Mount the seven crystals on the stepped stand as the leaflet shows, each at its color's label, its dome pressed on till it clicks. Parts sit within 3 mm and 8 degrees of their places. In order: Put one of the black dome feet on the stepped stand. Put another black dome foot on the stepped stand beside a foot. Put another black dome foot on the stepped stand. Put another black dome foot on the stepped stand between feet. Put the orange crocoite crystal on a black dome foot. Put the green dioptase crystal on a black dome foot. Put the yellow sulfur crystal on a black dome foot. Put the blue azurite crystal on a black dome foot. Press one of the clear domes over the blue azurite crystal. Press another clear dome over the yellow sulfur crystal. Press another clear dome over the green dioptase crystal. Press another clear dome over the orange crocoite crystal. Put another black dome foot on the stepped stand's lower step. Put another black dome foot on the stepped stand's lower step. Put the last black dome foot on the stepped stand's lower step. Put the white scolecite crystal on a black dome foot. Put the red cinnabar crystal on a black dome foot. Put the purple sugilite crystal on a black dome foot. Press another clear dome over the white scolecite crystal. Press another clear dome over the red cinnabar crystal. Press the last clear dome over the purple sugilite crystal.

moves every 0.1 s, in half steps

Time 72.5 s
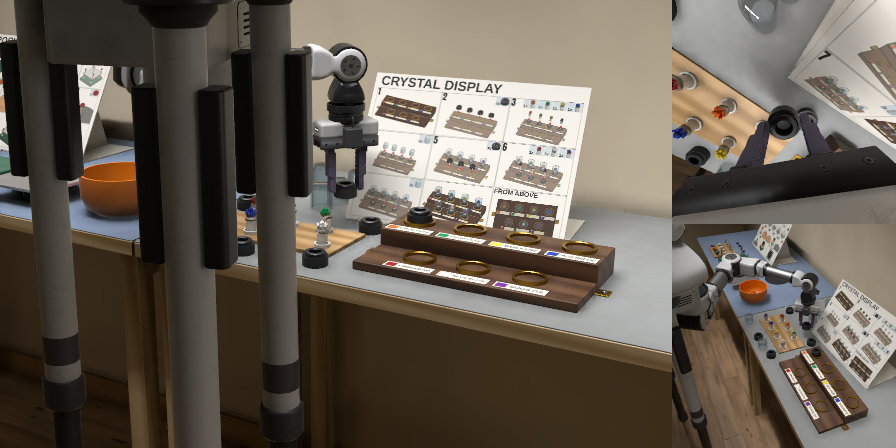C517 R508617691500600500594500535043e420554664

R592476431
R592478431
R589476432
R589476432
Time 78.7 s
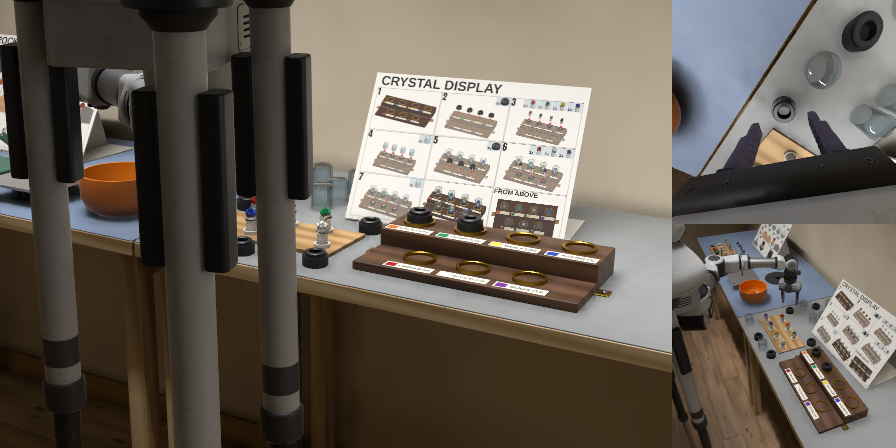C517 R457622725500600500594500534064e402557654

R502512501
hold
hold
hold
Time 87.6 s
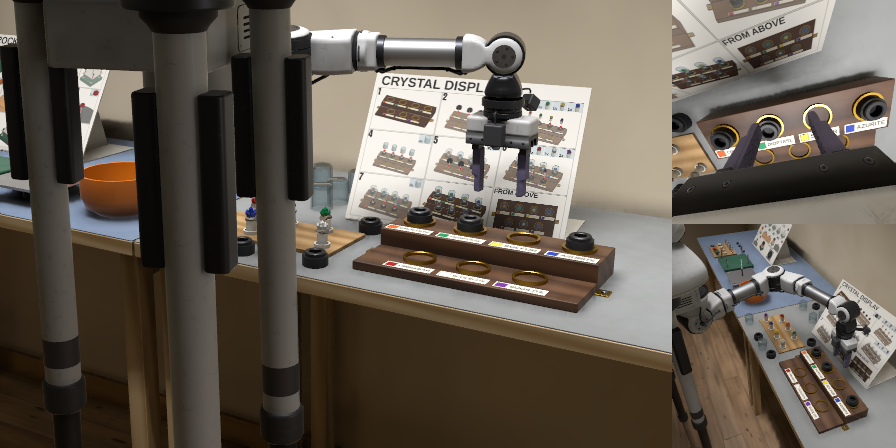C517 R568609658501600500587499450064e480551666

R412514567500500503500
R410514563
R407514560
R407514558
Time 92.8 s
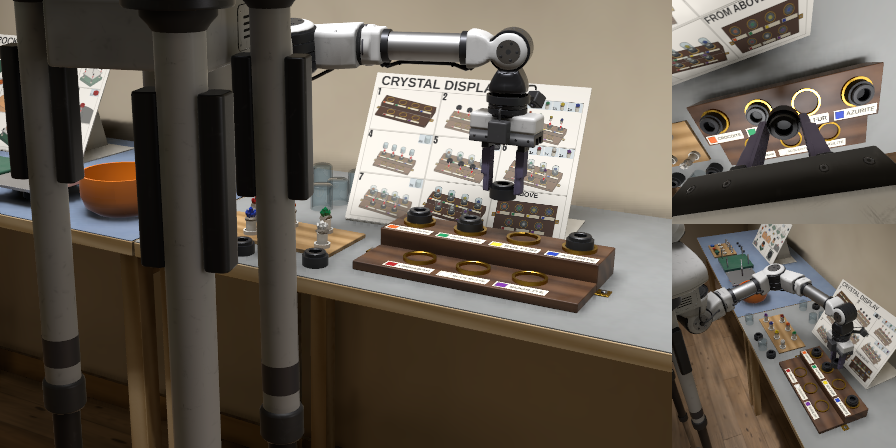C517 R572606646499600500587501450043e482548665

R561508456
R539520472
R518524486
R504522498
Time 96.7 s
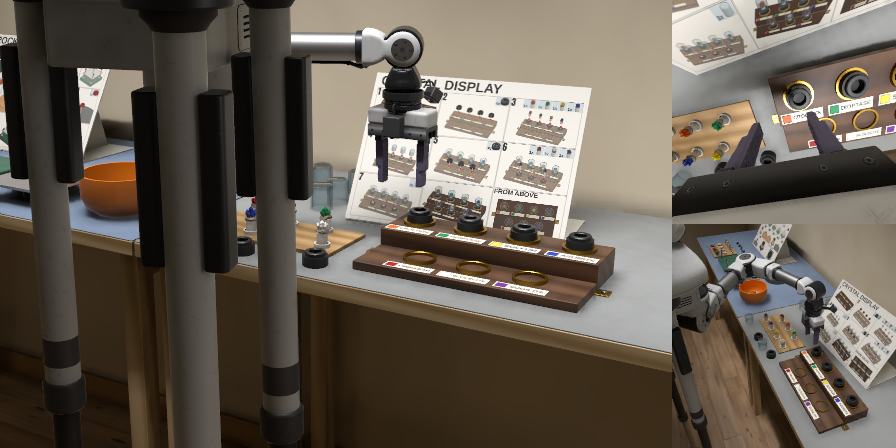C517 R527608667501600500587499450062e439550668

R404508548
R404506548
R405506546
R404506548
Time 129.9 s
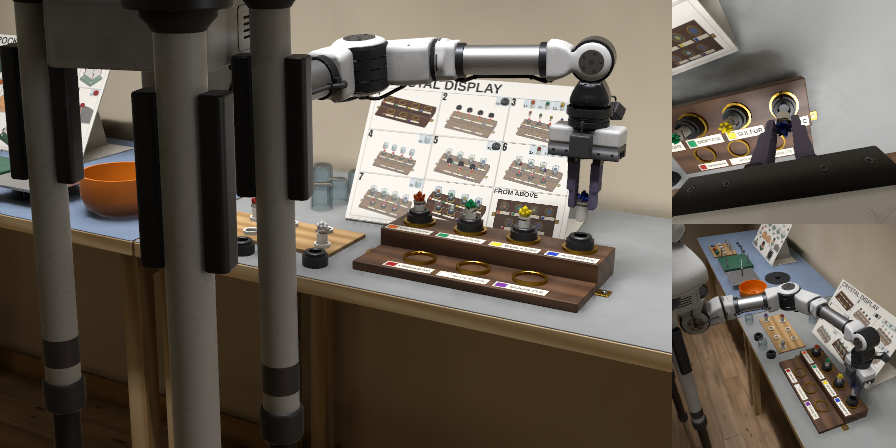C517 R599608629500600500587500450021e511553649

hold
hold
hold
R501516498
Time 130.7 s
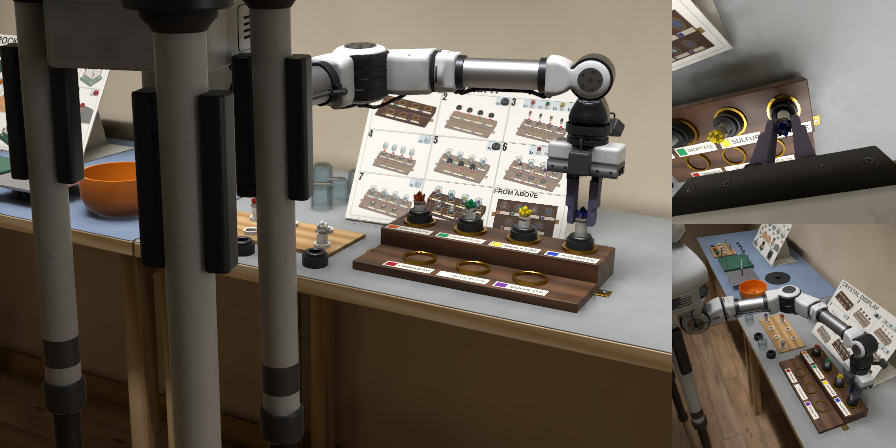C517 R599614629500600500587500450021e511556649

R500524500
R500514500
hold
hold
R499506502500500500519
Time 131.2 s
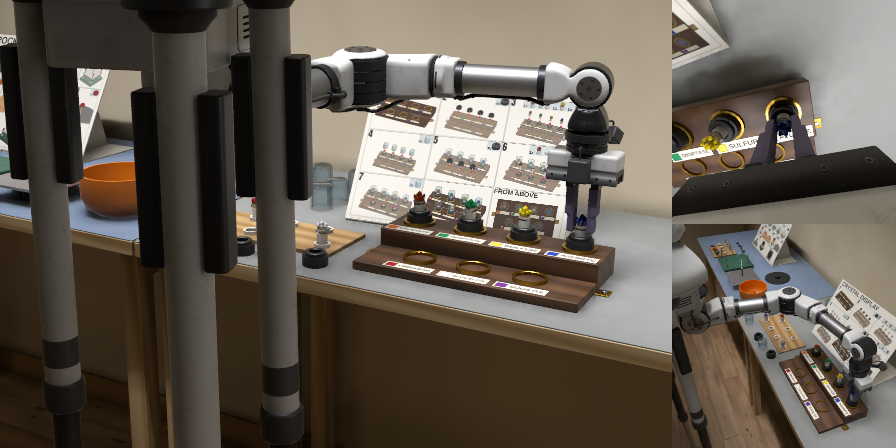C517 R599618629500600500587500450021e511558649

hold
hold
hold
hold
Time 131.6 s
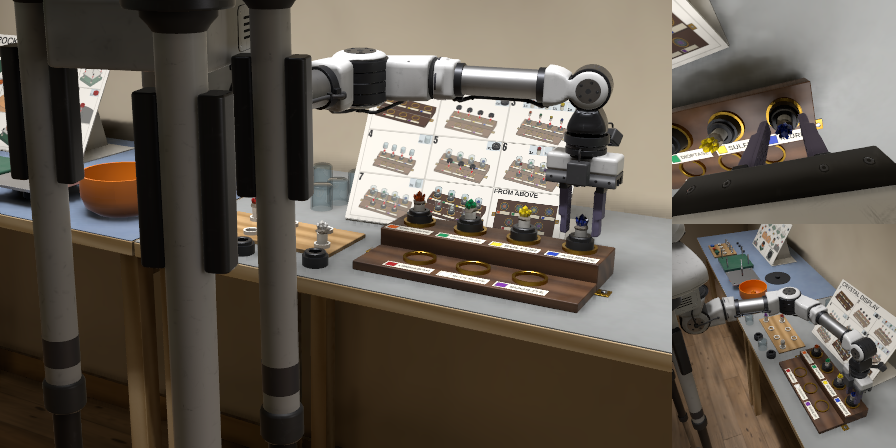C517 R599619629500600500587500450040e511558650

hold
R501488498
R500470500
R500452500
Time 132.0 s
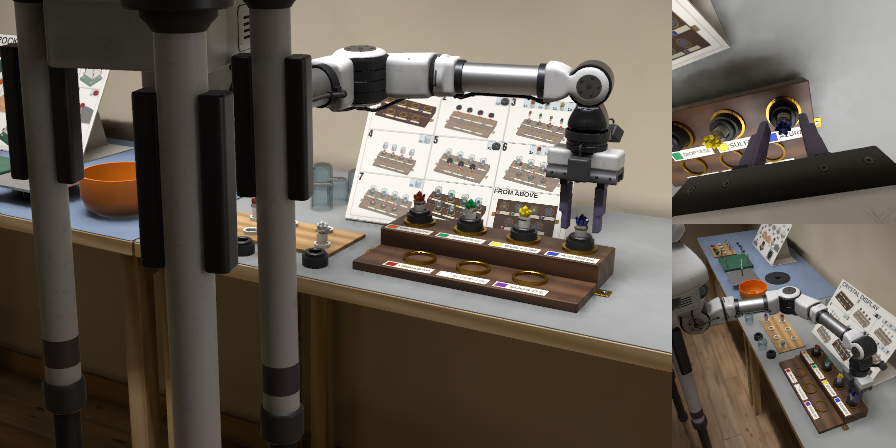C517 R599616629500600500587500450040e511557649

R500444500
R500446500
R500456500
R500472500
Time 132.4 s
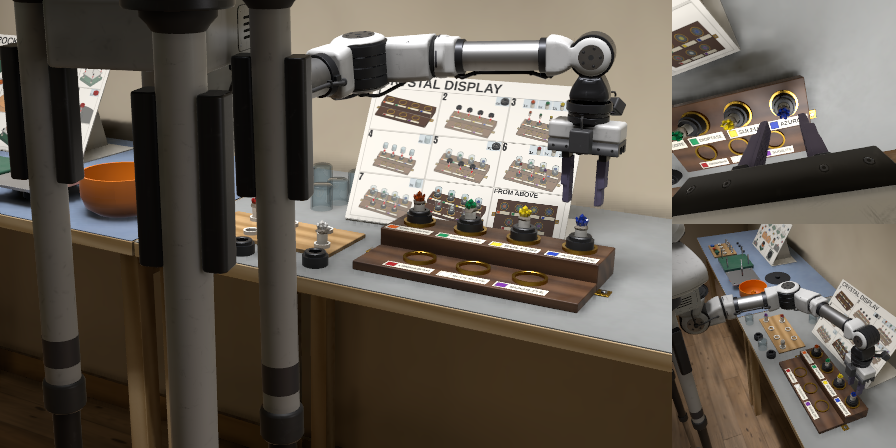C517 R599605629500600500587500450040e511551649

R500486500
hold
hold
hold
B501502500
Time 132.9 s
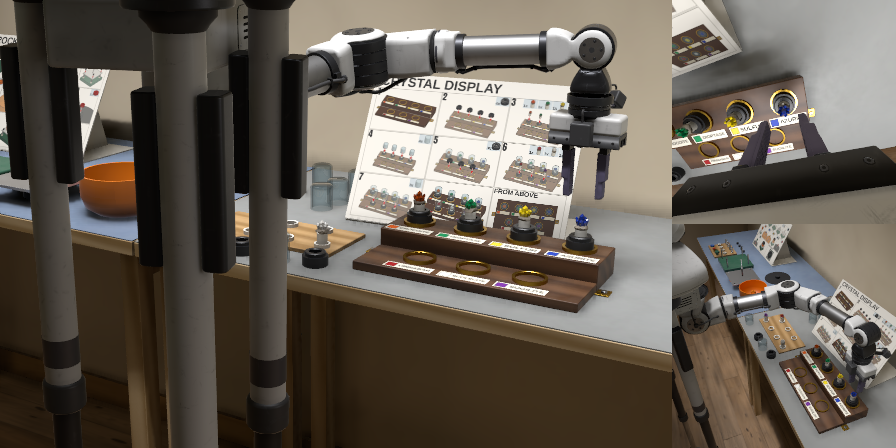C517 R599603629500600500587500450040e511550649

B505506500
B510513500
B515520500
B519526500
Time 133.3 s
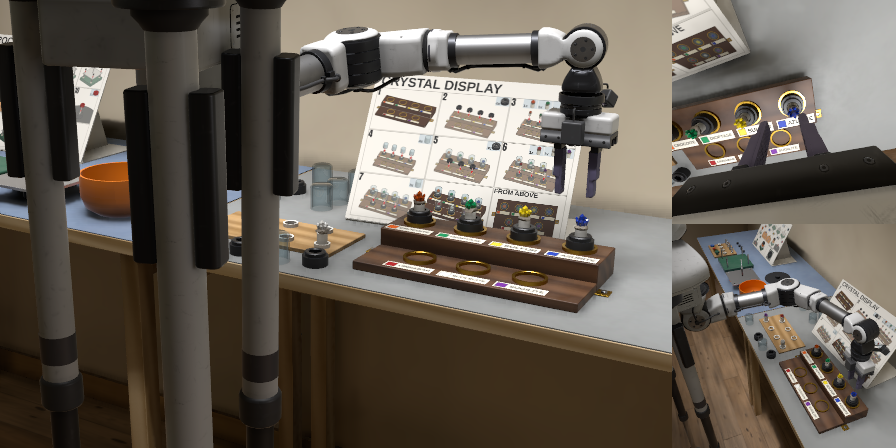C517 R596603634500600500587500450040e508550653

B524531500
B527535500
B530539500
B531541500
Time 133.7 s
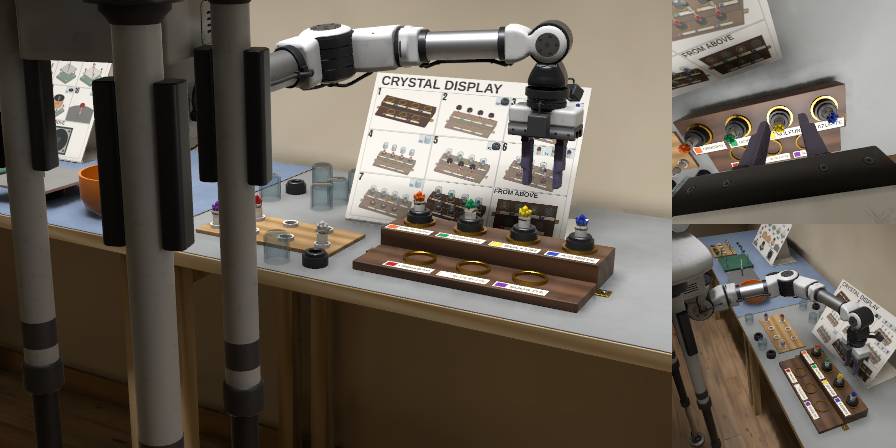C517 R586603646500600500587500450040e496550668

B532542500
B531542500
B530540500
B528537500
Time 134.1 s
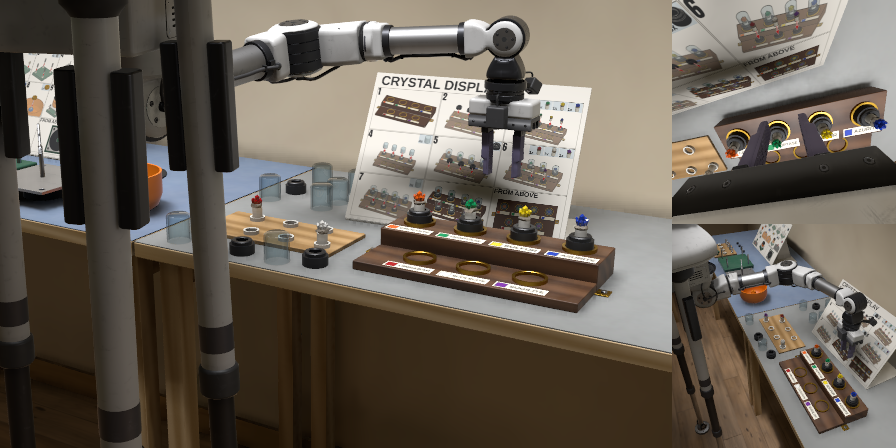C517 R571603665500600500587500450040e483550685

B526534500
B523529500
B518524500
B513517500
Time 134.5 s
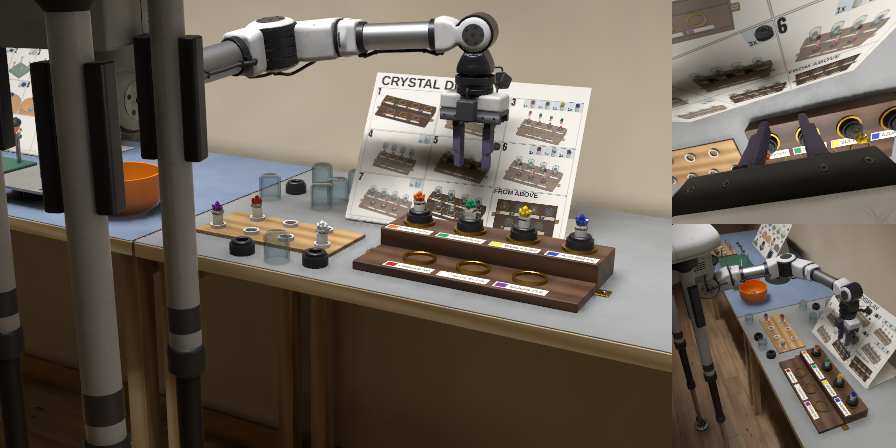C517 R561603678500600500587500450040e473550697

B508511500
hold
hold
hold
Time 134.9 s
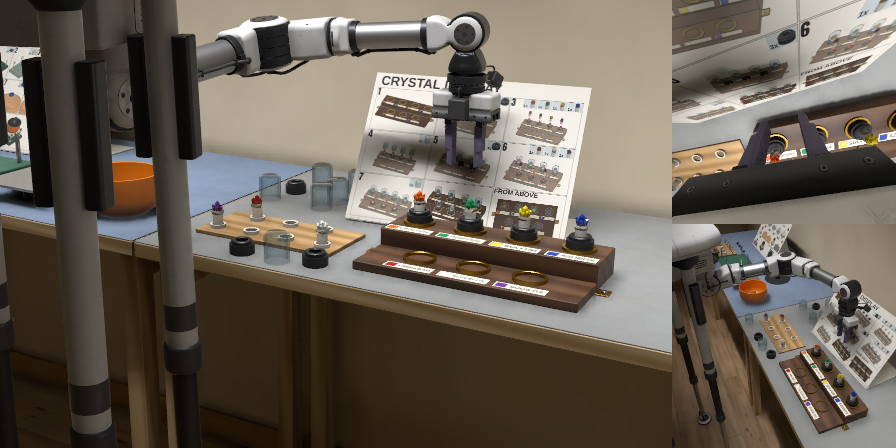C517 R559603681500600500587500450040e471551700

hold
hold
R484498511501504498524
R466496522502508497500
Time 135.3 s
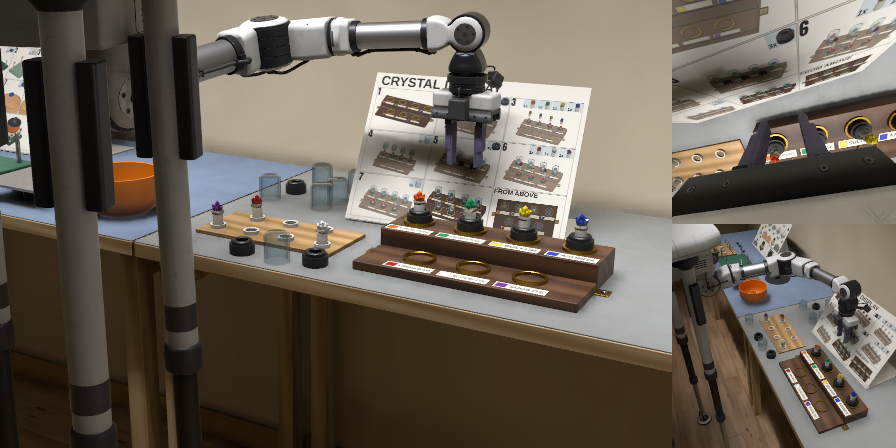C517 R558603681501600500586500449040e470550701

R444492538505510494500
R428492549506512492500
R415490556506514492500
R410490560505514494500
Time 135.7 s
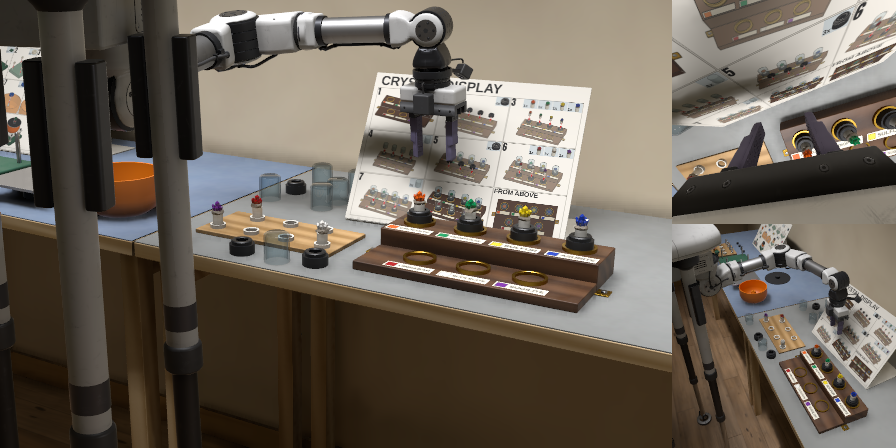C517 R546602689506600503582497443057e453549711

R408490563505514494500
R408490563505514494500
R406492565506514495500
R408492566506514495500
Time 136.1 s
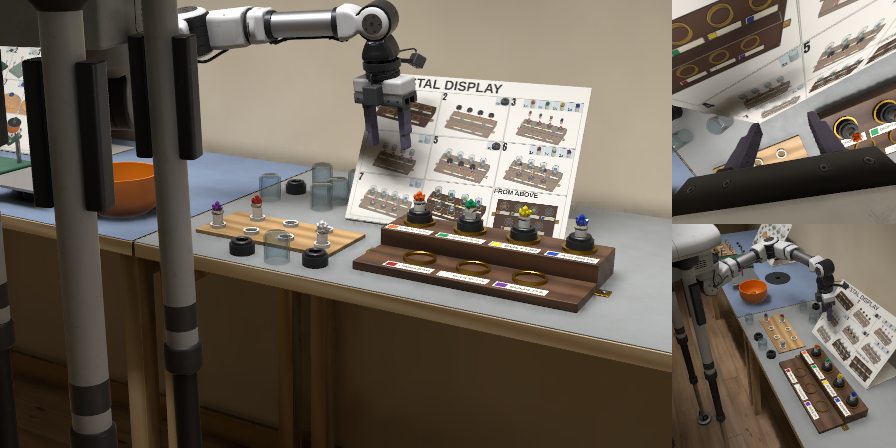C517 R524599704512599507575495434064e429548719

R410494570506514495500
R412494571506514495500
R416496575506514495500
R424502581506512495500
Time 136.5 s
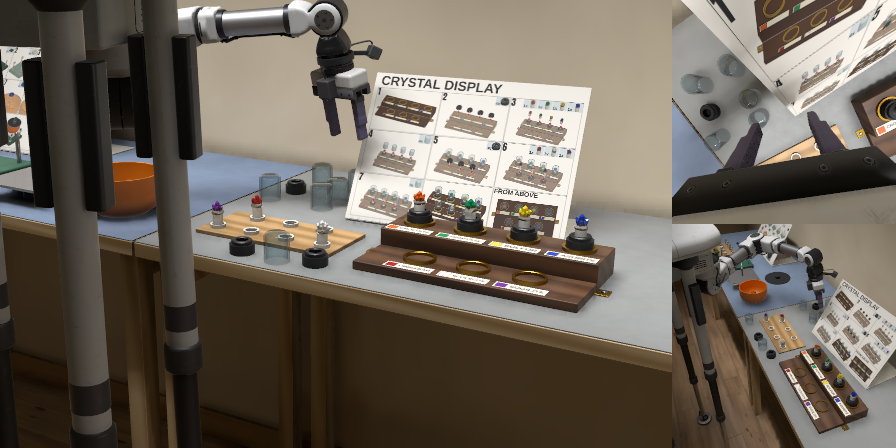C517 R508598717517598510568495427064e406550721

R447514590508512493500e432528494
R476524599509514494500e460534497
R510536600509514494500
R538544593508512496500
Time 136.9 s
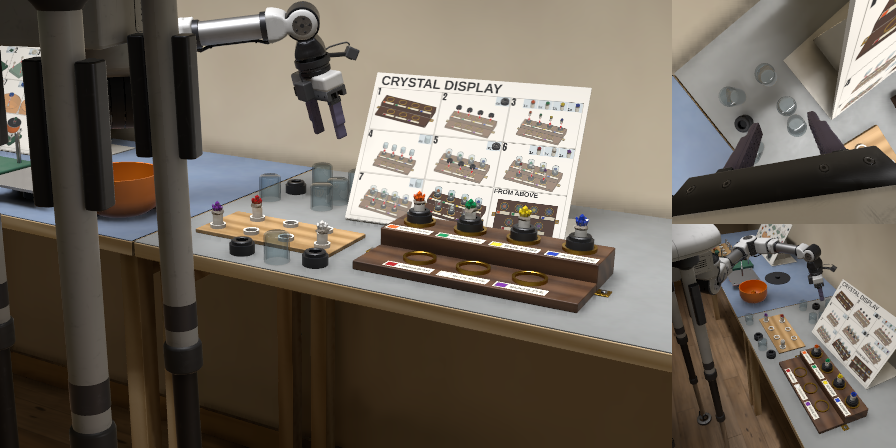C517 R500602739523596513559497420064e397556720

R558548579508512493500
R565546566509512494500
R554546551509512494500
R541546536506508495500
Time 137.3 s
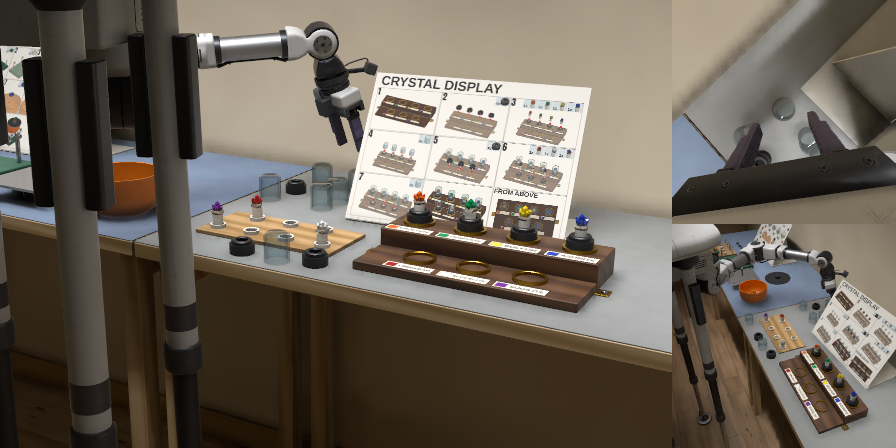C517 R511612753528595516552499414064e407562722

R524540518504504498500
R509530504
R503518500501500498500
R500510500
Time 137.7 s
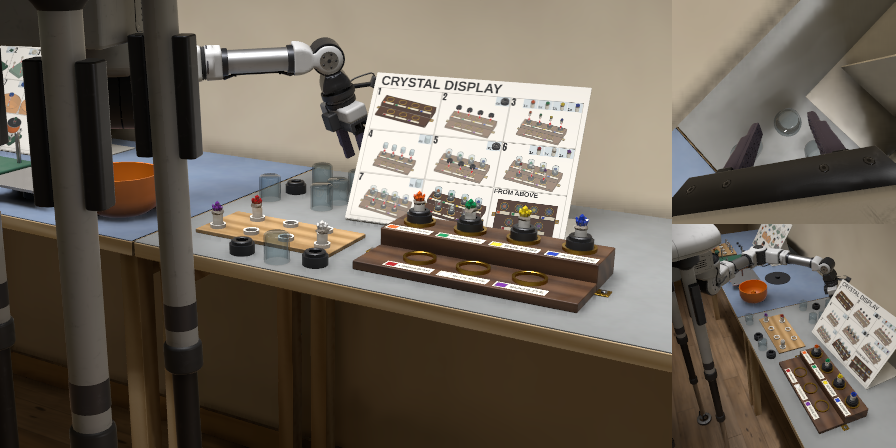C517 R514619755529594517550500413064e410565722

hold
hold
hold
hold
R501520496
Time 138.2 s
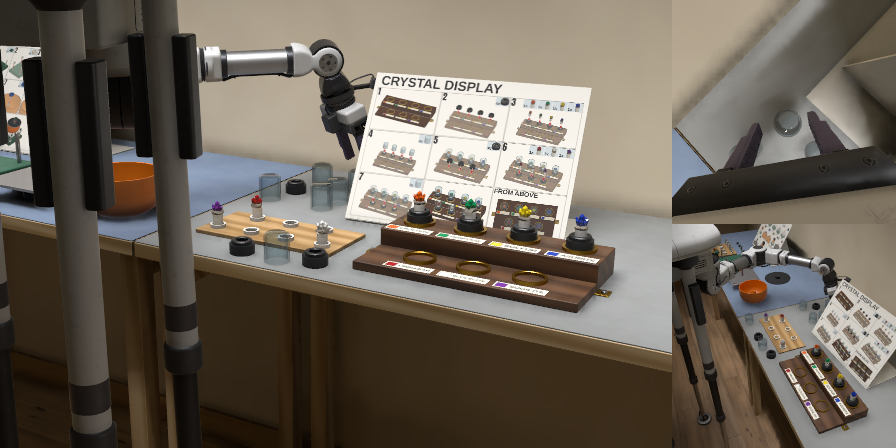C517 R514620756530594517550500414064e409566722

R499542494
R498550496
R498544499
R500530500
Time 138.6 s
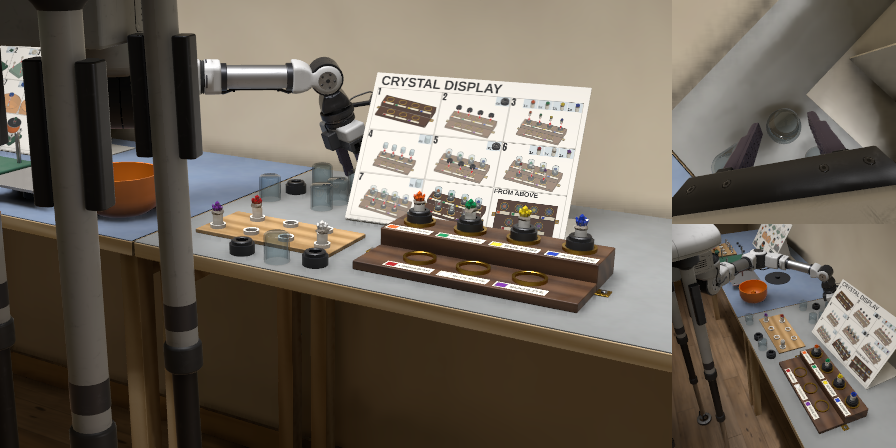C517 R514629755530594517550500413064e409570721

R500518500
R500508500
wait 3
R500500500500500500473
hold
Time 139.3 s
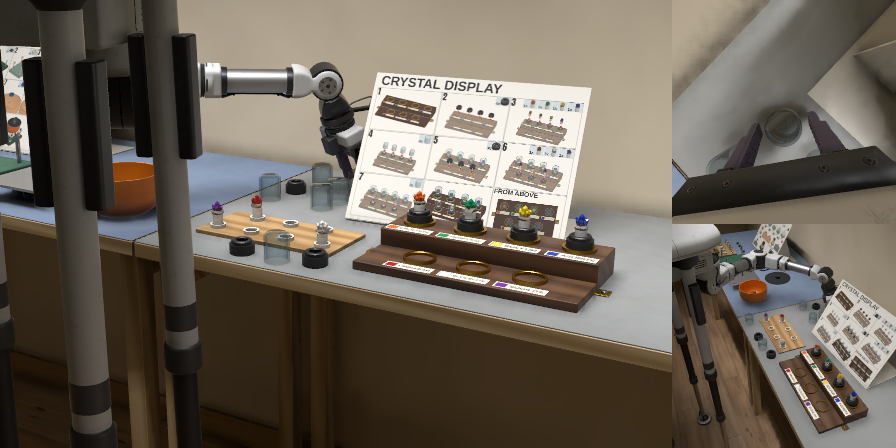C517 R514631755530594517550500413064e409571721

hold
hold
hold
hold
R500490500
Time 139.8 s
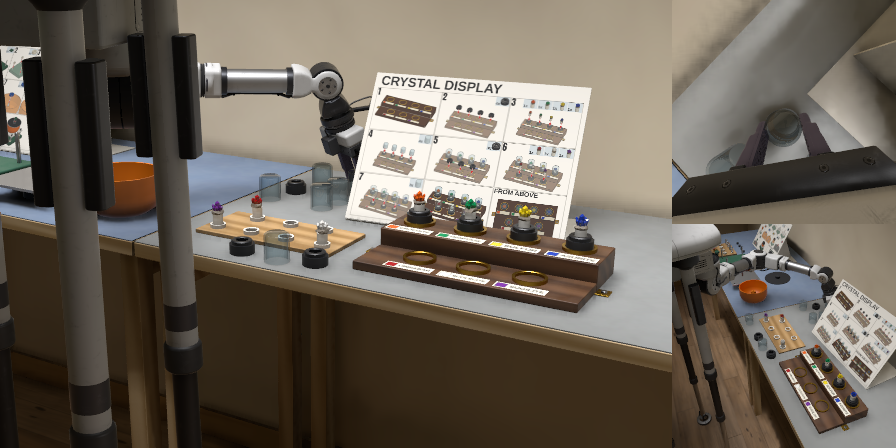C517 R514631755530594517550500413044e409571721

R500472500e502494501
R492450491500500500490
R477432478
R463422462
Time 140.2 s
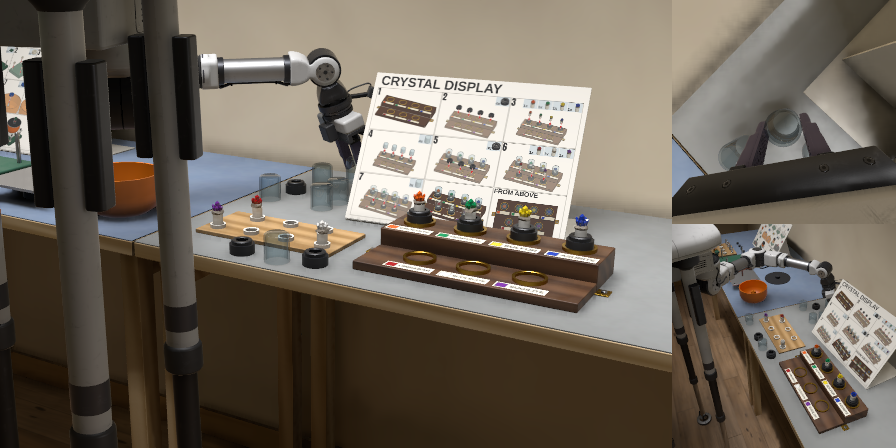C517 R512622753530594517550500414044e406567721

R454424448
R452430437
R455438426
R462446417
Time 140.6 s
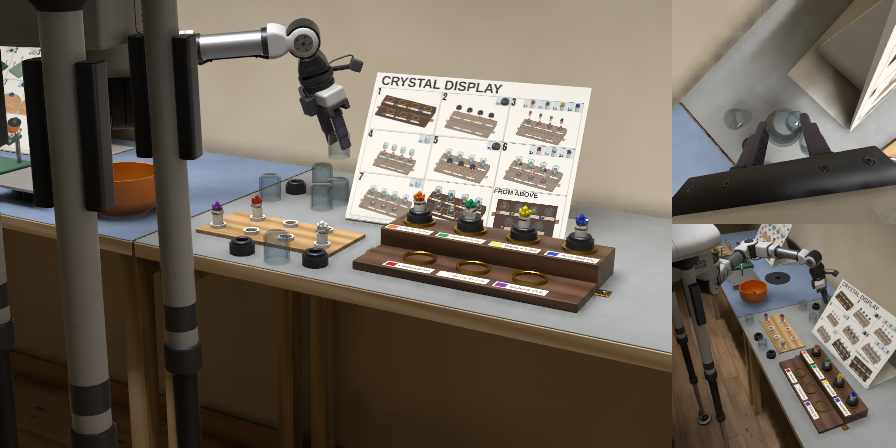C517 R503608742530594518550500414043e395559720

R471454408e473478492
R492464404
R522474404
R548482406
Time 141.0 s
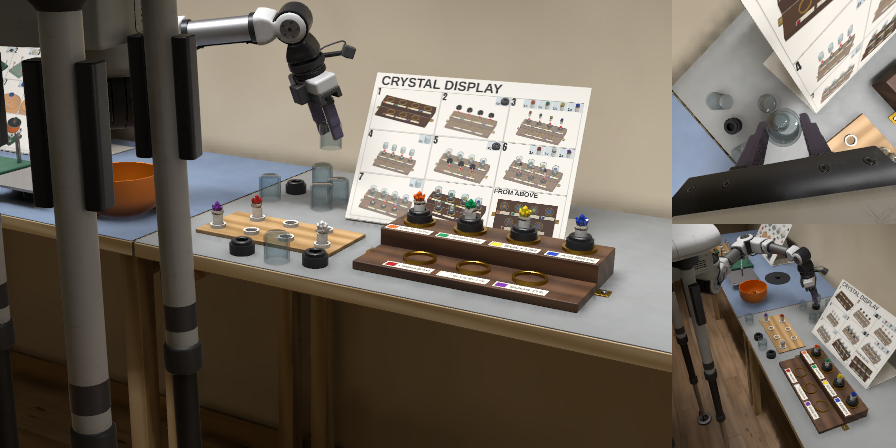C517 R500598721530594517550500414043e394554719

R563488410
R569490414
R573492420
R575494424
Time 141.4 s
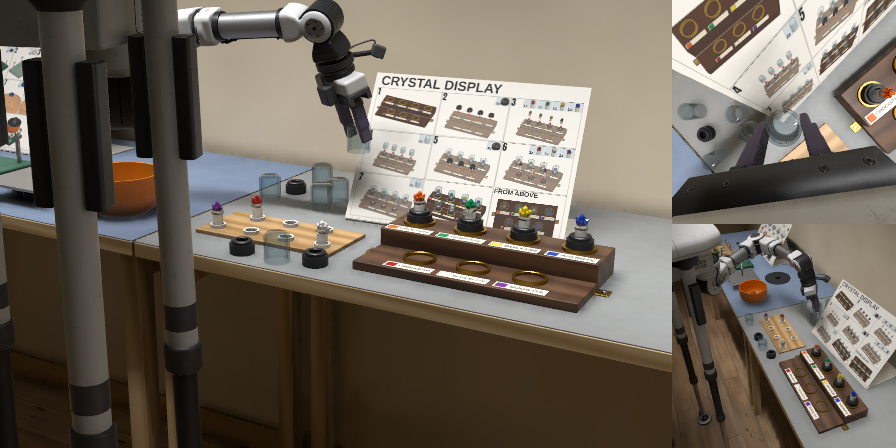C517 R514596703530594517550500414043e412549721

R578496426e603490492
R581496426e605492486
R581496426e602492481
R580496427e602494474
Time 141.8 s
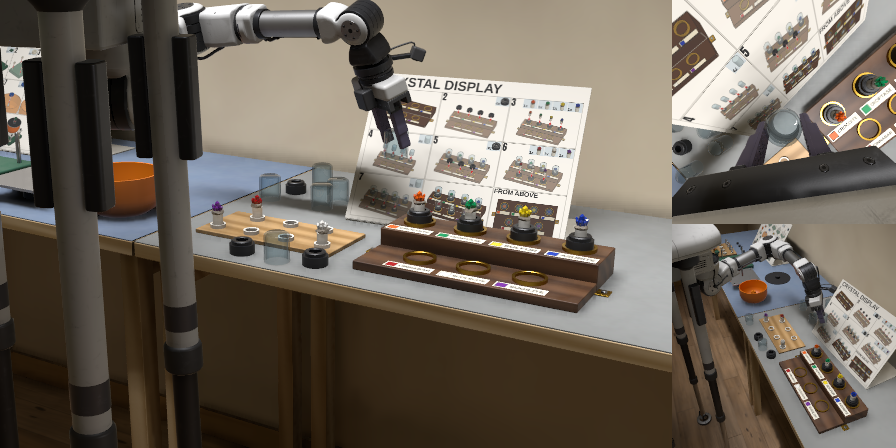C517 R531595687529594517550500414043e434546718

R580498430e600492467
R583498430e596492462
R584498431e596496455
R584498431
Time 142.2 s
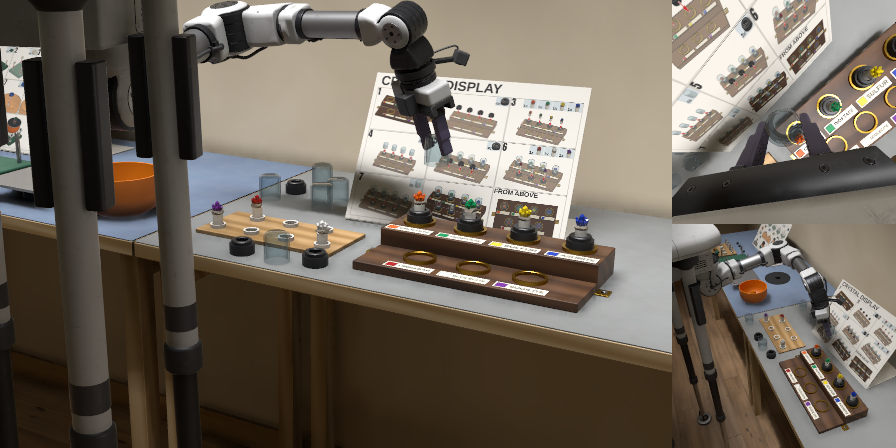C517 R546595674529594517550500414043e455545710

R583498432
R583498430
R583498430
R584498431
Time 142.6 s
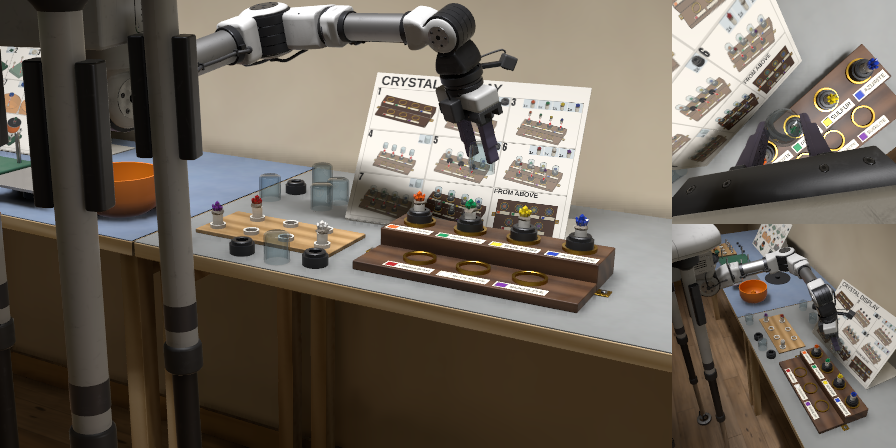C517 R566595658529594518550501414043e473545696

R583498432498500499500
R583500432
R583500432
R582500431
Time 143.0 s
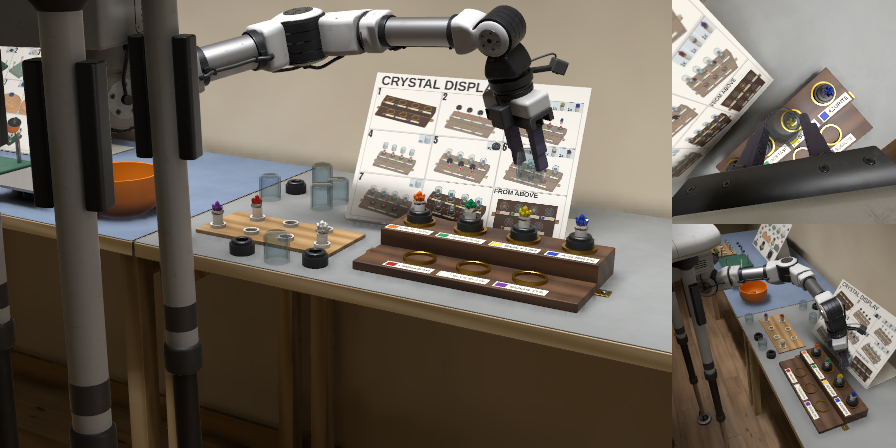C517 R584595644529594517551500414043e489545678

R580502433
R572508441
R556520455
R538526473
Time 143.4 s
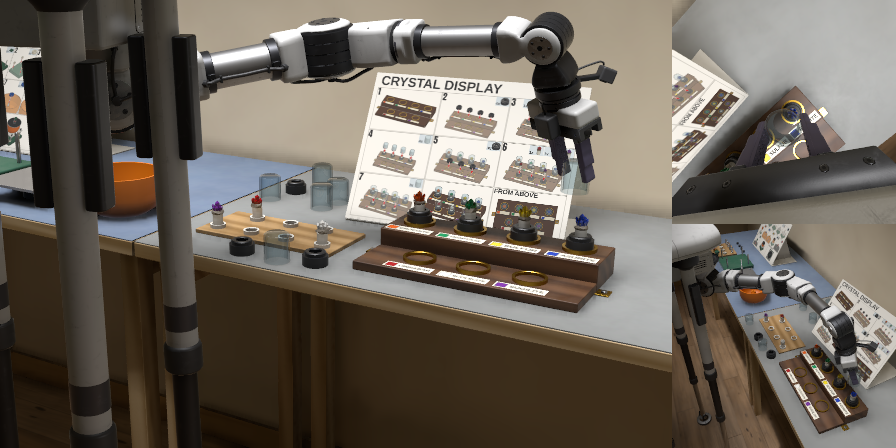C517 R598596631529594517551500414043e499548657

R518528489
R506522499
R500514500
R499506502
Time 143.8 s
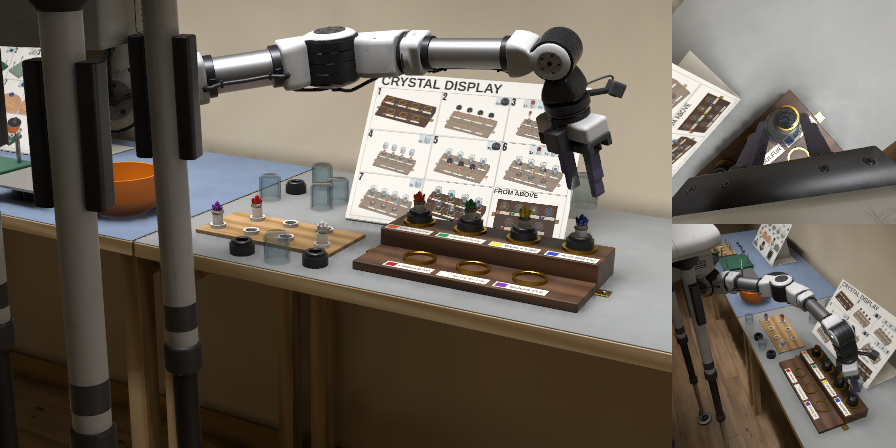C517 R601601630530594517550500414043e500551654

hold
hold
hold
R499526502
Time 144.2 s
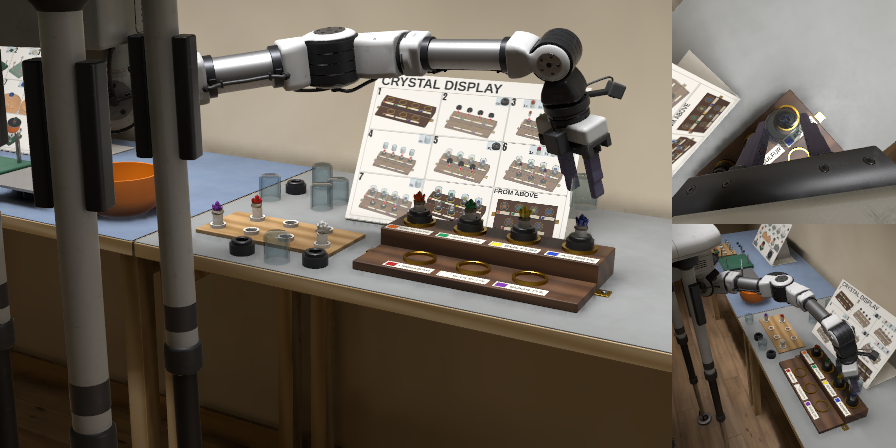C517 R600602630530594517550500414043e500551654

R498548503
R499556504
R500544503
R500534500
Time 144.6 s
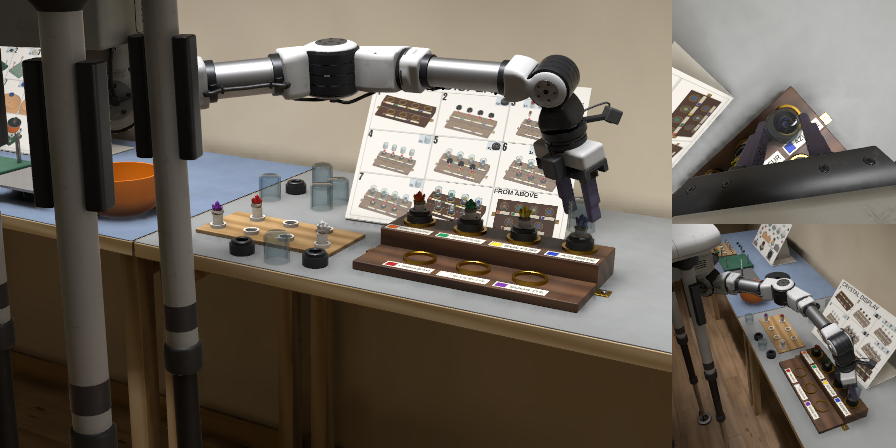C517 R600611630530594517550500414043e500555656

R500526500
R502524501
R502524501
R503530502
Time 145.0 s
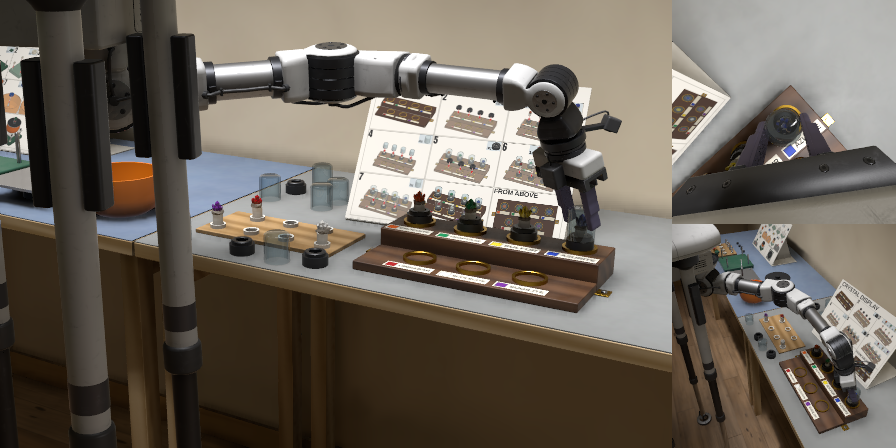C517 R600615630530594518550500414043e500557656

R503538502
R505538504
hold
R503524502
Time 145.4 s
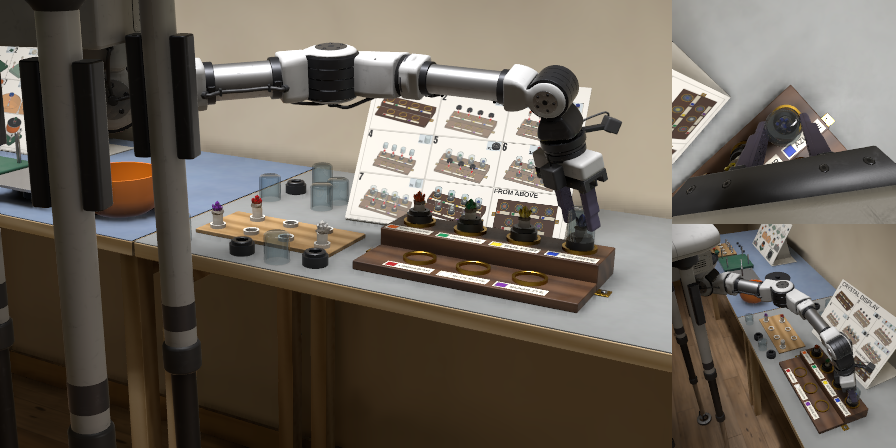C517 R600615630530594518550500414043e500558655

R502512501
R500502500
R500496500
R500494500
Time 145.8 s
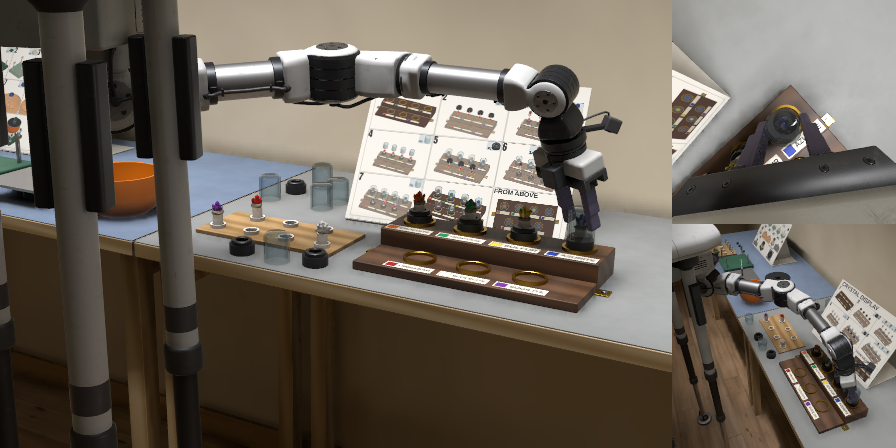C517 R600615630530594517550500414043e500557656

R500492500
hold
hold
hold
R500506500
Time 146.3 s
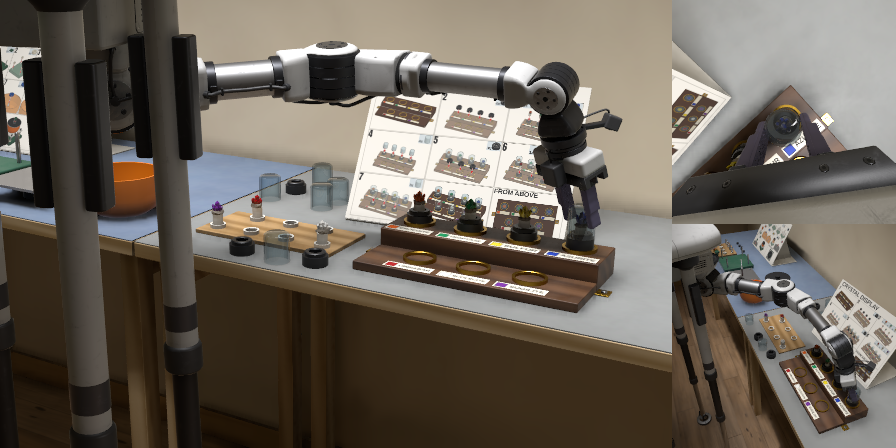C517 R600614630530594517550500414043e500557656

R500512500
R500510500
R500506500
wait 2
R500506500499500502521
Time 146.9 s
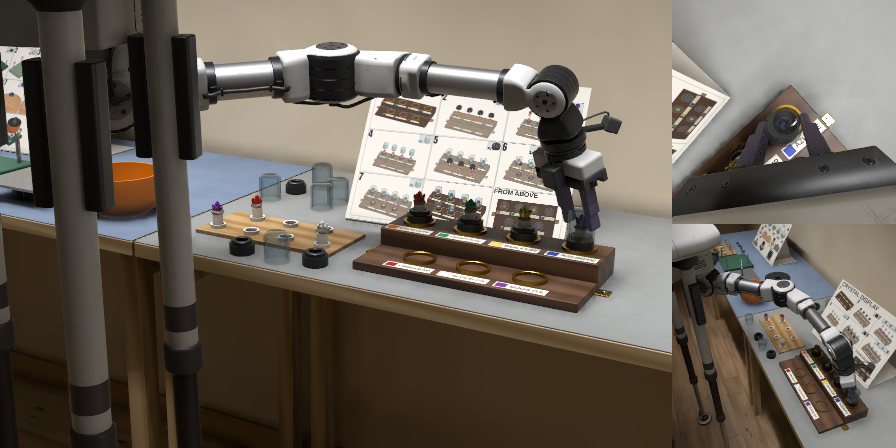C517 R600615630530594518550500414043e500557656

hold
hold
hold
hold
